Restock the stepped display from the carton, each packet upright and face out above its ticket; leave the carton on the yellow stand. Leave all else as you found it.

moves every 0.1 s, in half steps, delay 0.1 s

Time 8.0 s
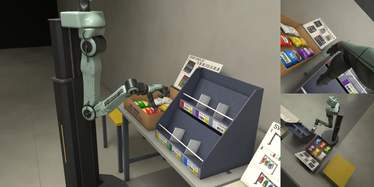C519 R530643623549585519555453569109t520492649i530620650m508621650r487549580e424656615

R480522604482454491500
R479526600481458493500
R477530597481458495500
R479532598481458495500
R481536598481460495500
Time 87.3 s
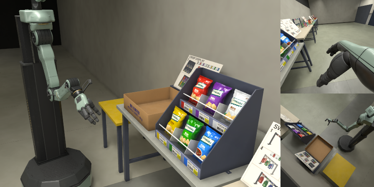C519 R433655592562578495500493400110t519492649i531620650m508620650r487549579e345652685

B458501488
B463501490
B467501492
B472500493
B477500494
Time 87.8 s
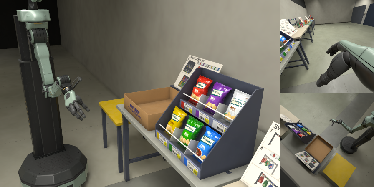C519 R413655605562578492495493400110t519492649i531620650m508620650r487549579e330652702

B483500494
B488500495
B493500497
hold
hold
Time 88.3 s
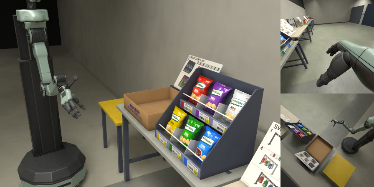C519 R406655610562578491494493400110t519492649i531620650m508620650r487549579e324652709

hold
E512496
E538489
E565482
E579478
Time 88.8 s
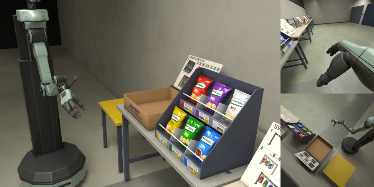C519 R406655610562578491494493400110t519492649i531620650m508620650r487549579e324652709

E571480
hold
hold
hold
R502500500
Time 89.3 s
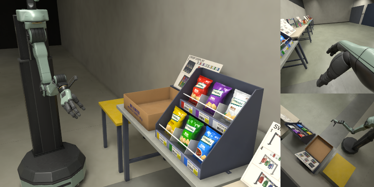C519 R406655610562578491494493400110t519492649i531620650m508620650r487549579e324652709

hold
hold
hold
R515496512496492499500t500502500i500497500m500497500
R535494526490482497500t500505500i500494500m500493500
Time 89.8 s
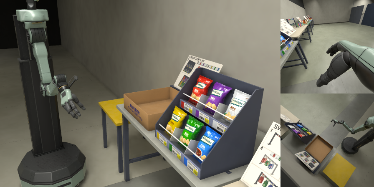C519 R408655611562578492496492400109t519492649i531620650m508620650r487549579e324652709

R555490541482470497500t500508500i500491500m500490500
R573486554478462496500t500510500i500490500m500489500
R582484565474456495500t500510500i500489500m500489500
R589484571471454492500t500510499i500489500m500489500
R590486575471454492500t500510499i500489500m500489500
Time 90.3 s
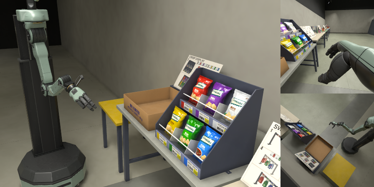C519 R426651625566575497527473407082t519505649i531606650m508605650r487549579e325653712

R590486577470452494500t500510500i500489500m500489500
R588486576470452496500t500510500i500495500m500495500
R587490578470452496500t500504500i500495500m500495500
R589492581469452498500t500503500i500496500m500497500
R586494582469450500500t500503500
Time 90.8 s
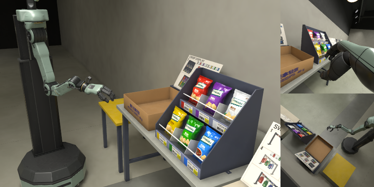C519 R450648646567574506561449439057t519517648i531594650m508593650r487549579e330652712

R586498584468448502500t500504500
R585506586470446505500i500498500m500498500
R583514586472444505500t501511499i499493499m500494499r500500497
R579522585471442507500t500499500i500499500m501500500r500499500
R568532573476446506500t500499500i500502500m500501500
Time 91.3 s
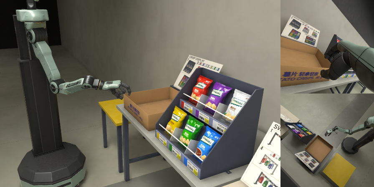C519 R473650670558580515581442493044t520525648i530587650m508588649r487549578e345646707

R554538562482454506500m500503501
R536536543489468503500r500500501
R521528524493482502500
R508516510
R501504502500498500500
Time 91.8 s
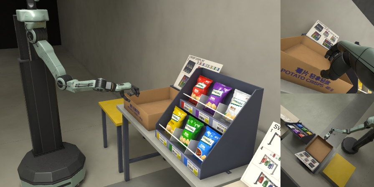C519 R484659683549584521580447526050t519522648i531591650m508591650r487548580e359636702

hold
hold
R503516503500498500500t500502500i500499500m500498500
R509536506t500505500i500495500m500494500
R511550507500498500500t500509500i500492500m500491500
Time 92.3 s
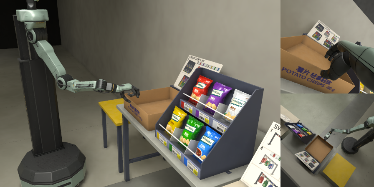C519 R485662683549584521580446527049t520522648i531591650m508590650r487548580e360636702

R509556504498496501500t500510500i500489500m500495500
R507554504t500503500i500495500m500495500
R505546503t500502500i500495500m500496500
R503538503t500498500i500499500m500499500
R503528503t501509498i499495499m500496498r500500499
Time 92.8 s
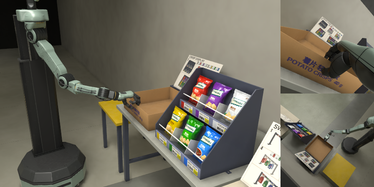C519 R487676685548585522580447529031t520530648i531580650m508581650r487548580e363634701

R502516501t500500501i500499500m500499500r500501500
Rt500502500
Rt500507498i500496499m500496499r500500499
Rt500501500i500501500m500499500r500500501
Ri500499500m500499500
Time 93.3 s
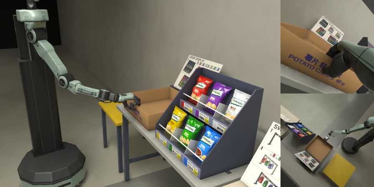C519 R487679685548585521580447529019t520538647i530576649m508577649r487549579e364633701

Rt499499502i500498501m500497501r500500501
Rt500502501
Rt500504500i500496500m500495500
Rt500506500i500495500m500495500
Rt500505500i500495500m500495500
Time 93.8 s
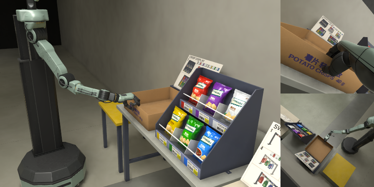C519 R487679685548585521580447529015t520538649i530573650m508572650r487549580e364633701

Rt500505500i500495500m500495500
Rt500500499i500495500m500495500
Rt500499500i500495500m500495500
Ri500500499m500495500
Rt500507498i499496498m500498498
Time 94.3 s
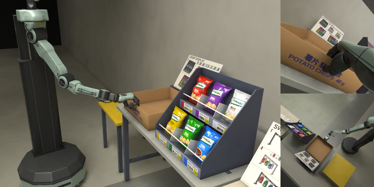C519 R487679685548585521580447529008t520539649i531568651m508566650r487549580e364633701

Rt502523492i498490496m499492495r500500497
Rt504536484i497483493m499486491r500500496
Rt505538482i497482492m499483490
R500496500r500500496
R498482499m499483490
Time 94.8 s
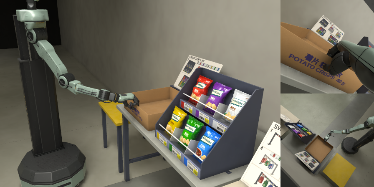C519 R487679685547586521580448529000t519544648i531563648m504564649r487549576e364633701

R495464497i495485494r500500497
R485446494r500500497
R473436493
R459440508i497484493m496484491r500501497
R447454530
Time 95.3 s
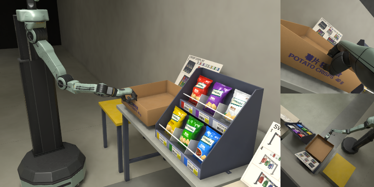C519 R483667684547586520581449529000t519544647i529562648m511564649r487549572e360636702

R445472560t506536483m497483490r500501497
R450488588
R454498604t509536483r499501498
R454500604
R455498602
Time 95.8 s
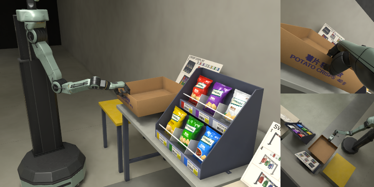C519 R469663704547586520581449529000t517545647i530562649m505564649r486550568e345647714

R455498600
R457498601
R457500602
R457500602
R457500602
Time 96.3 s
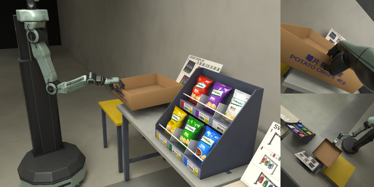C519 R457663732547586520581449529000t518545647i530562649m505564649r486551568e329654727

R457500601
R459500601
R459502601
R459502603
R461504603
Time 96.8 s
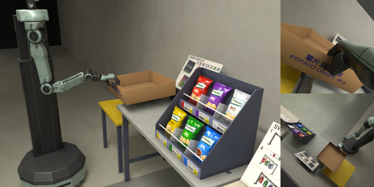C519 R445664761547586520581449529000t517545647i530562649m505564649r486551568e315657733

R463504604
R463506602
R463508602i496484492r500501500
R465512604
R467516603
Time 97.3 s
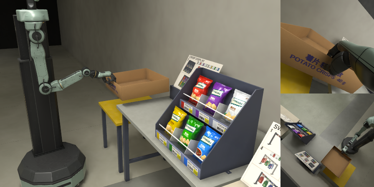C519 R435666789547586520581449529000t517545647i528563648m505564649r486551568e309657734

R470520602
R471528602
R476538599503500497500
R482546594
R486560587
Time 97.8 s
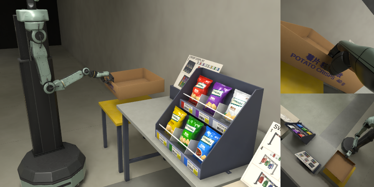C519 R428674818548586520581448529000t517545647i527563648m505564649r486552568e312657738

R493572577
R498584564
R504592549
R507598535
R510600523
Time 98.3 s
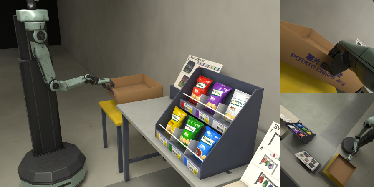C519 R427700837548585520581448529000t517545647i527563648m505564649r486552568e320655749

R509594515
R508584508
R505568503
R504550501
R504534499
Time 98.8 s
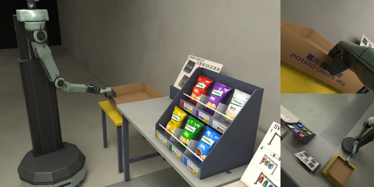C519 R429721840548585521580448529000t517545647i527563648m505564649r486552568e327652756

R502524499
R501512498
hold
hold
Rt508535484
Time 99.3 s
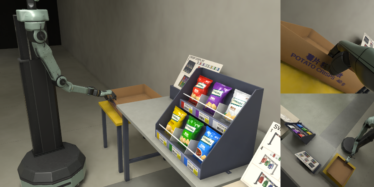C519 R430726841547585521581448529000t517545647i527563648m505564649r486552568e330651760

R501496498502500494500
R501498498
R499502498
R499504498503500497500
R498506499
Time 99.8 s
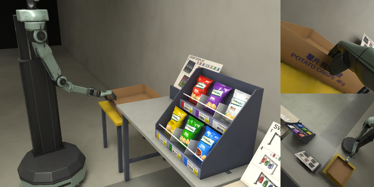C519 R430727840548585521580447529000t517545647i527563648m505564649r486552568e330651760

R500506500
R500506500
R498506499
R498508499
R499508498
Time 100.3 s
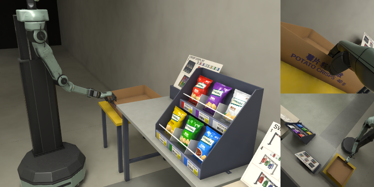C519 R430729841549585521580447528000t517545647i527563648m505564649r486552568e332650762

R498498499
hold
R498498499
hold
hold
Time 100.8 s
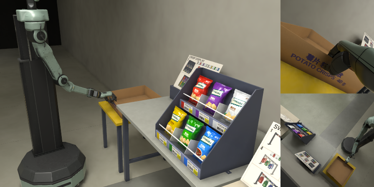C519 R430729841549585521580447528000t517545647i527563648m505564649r486552568e332650762

hold
R499498498500500500500t504521492i500489496m501489494
R499496498t501504499i500498499m500498499
R499494498t500499500i500501500m500501500
R498492499
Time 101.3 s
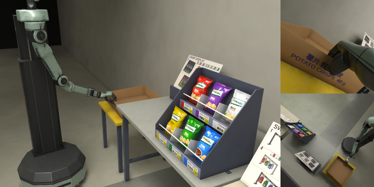C519 R430729840548585521580448529002t517544647i527565649m505565649r486552568e332650762

R498486499t500500499i499500500
R498480499m500501499
R496462499t501498499i499503499m499504499
R495444497t502494500i501510500m500511500r500498505
R487434493t503489501i503515501m502514501r501497508
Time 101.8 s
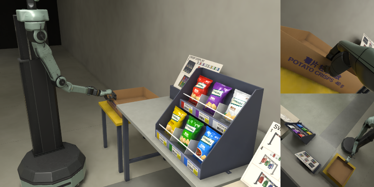C519 R429723840548585521580447529008t517541647i526567648m505568648r486552568e329651759

R480430491t502487501i504515501m503514501r501497508
R464430487t501488501i503513501m503512501r500499506
R449434481t500489500i502512500m502511500r500500504
R441442474t500489500i501512500m501512500r500500503
R439452472t500489501i501512500m500512500
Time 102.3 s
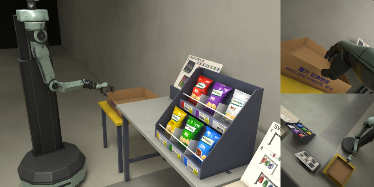C519 R420704836548585521580447529046t519524648i530589650m508588650r486548578e318656747

R448466476t501488501i500511500m500512500r500500501
R463480484i500508500m500509500
R480490491
R490496497t500498500
R498500499
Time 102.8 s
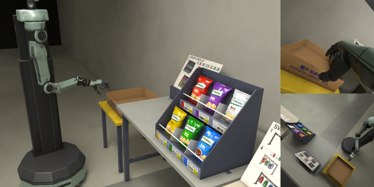C519 R409697832549585522580447529073t520510649i531602650m508603650r487548579e309657737

hold
hold
hold
hold
hold
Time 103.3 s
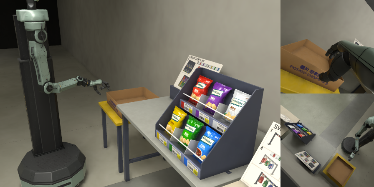C519 R409697831549585521580447529074t519510649i531603650m508603650r487548579e309657737

hold
hold
hold
